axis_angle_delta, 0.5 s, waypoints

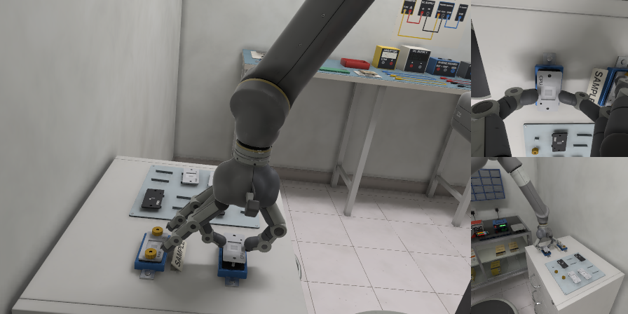R 564 187 33, 5 1 -100, 99 15 5, 32, tips 0 -30 158, 30 116 164, 0 25 160, -30 116 164. Camera 529 762 463, 8 -91 -40, -98 -14 12

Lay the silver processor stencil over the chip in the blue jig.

position: 0.0 -0.1 -0.5; gripper: 2.8; thumb: 0.0 0.1 -0.1; index: 0.0 0.0 -0.1; middle: 0.0 -0.2 -0.1; ring: 0.0 0.0 0.0
